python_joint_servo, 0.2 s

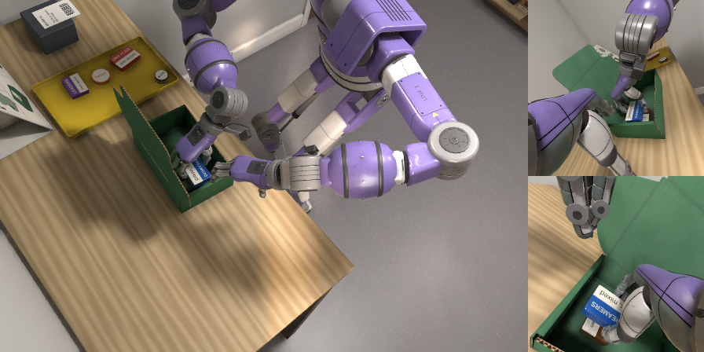R joints 95 -1 -90 87 30 -83 82, 493 159 54, 0 0 -100, 99 15 0, 47, tips 15 15 124, 21 77 125, 4 77 125, -13 77 121. L joints 44 95 -30 119 116 -34 -40, 430 291 153, 11 -13 -99, -65 74 -17, 96, tips 15 13 123, 21 -102 125, 4 -107 125, -13 -107 122. Torso joints 406. Base. Camera 758 765 1201, -32 -39 -87, -88 45 13
right.servo_j([1.657, -0.018, -1.574, 1.516, 0.530, -1.451, 1.437])
right.gripper.move(0.047)
right.move_thumb(0.015, 0.015, 0.124)
right.move_index(0.021, 0.077, 0.125)
right.move_middle(0.004, 0.077, 0.125)
right.move_ring(-0.013, 0.077, 0.121)
left.servo_j([0.762, 1.650, -0.531, 2.071, 2.016, -0.586, -0.692])
left.gripper.move(0.096)
left.move_thumb(0.015, 0.013, 0.123)
left.move_index(0.021, -0.102, 0.125)
left.move_middle(0.004, -0.107, 0.125)
left.move_ring(-0.013, -0.107, 0.122)
torso.move(0.406)
base.move(0.000, 0.000, 0.000)

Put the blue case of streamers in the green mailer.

right.servo_j([1.636, -0.014, -1.586, 1.503, 0.506, -1.427, 1.444])
right.gripper.move(0.033)
right.move_thumb(0.015, 0.020, 0.124)
right.move_index(0.021, 0.075, 0.125)
right.move_middle(0.004, 0.076, 0.125)
right.move_ring(-0.013, 0.076, 0.121)
left.servo_j([0.762, 1.650, -0.531, 2.071, 2.017, -0.586, -0.693])
left.move_index(0.021, -0.105, 0.124)
left.move_middle(0.004, -0.106, 0.125)
left.move_ring(-0.012, -0.107, 0.122)
